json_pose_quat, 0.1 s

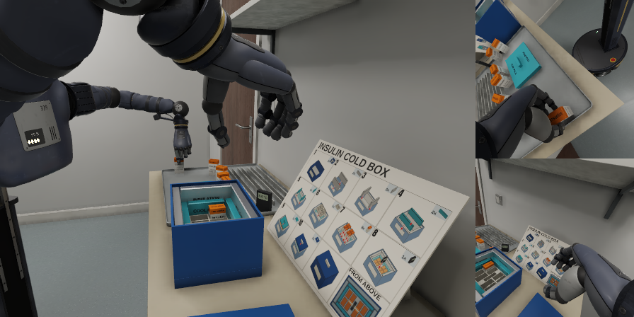R 685 -309 370, -5 47 -88, 78 57 26, 44, tips 15 17 124, 21 76 125, 4 76 125, -13 76 121, -27 79 109. L 300 546 68, -11 32 -94, -31 89 34, 15, tips 16 -25 124, 16 -68 125, 7 -43 73, -10 -40 65, -21 -39 59. Base. Camera 723 -671 435, -12 95 -27, 99 13 2
{"right": {"position": [0.685, -0.309, 0.370], "rotation": [0.125, -0.415, -0.877, -0.207], "gripper": 0.044, "thumb": [0.015, 0.017, 0.124], "index": [0.021, 0.076, 0.125], "middle": [0.004, 0.076, 0.125], "ring": [-0.013, 0.076, 0.121], "little": [-0.027, 0.079, 0.109]}, "left": {"position": [0.300, 0.546, 0.068], "rotation": [0.029, 0.164, -0.971, -0.172], "gripper": 0.015, "thumb": [0.016, -0.025, 0.124], "index": [0.016, -0.068, 0.125], "middle": [0.007, -0.043, 0.073], "ring": [-0.010, -0.040, 0.065], "little": [-0.021, -0.039, 0.059]}, "base": [0.000, 0.000, 0.000]}

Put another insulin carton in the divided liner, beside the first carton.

{"right": {"rotation": [0.124, -0.414, -0.877, -0.207], "gripper": 0.043, "thumb": [0.015, 0.018, 0.124], "ring": [-0.012, 0.077, 0.121]}, "left": {"position": [0.301, 0.546, 0.069], "rotation": [0.028, 0.164, -0.971, -0.171], "gripper": 0.000, "thumb": [0.016, -0.033, 0.122], "index": [0.016, -0.059, 0.123], "middle": [0.007, -0.043, 0.070], "ring": [-0.010, -0.040, 0.062], "little": [-0.021, -0.039, 0.056]}}
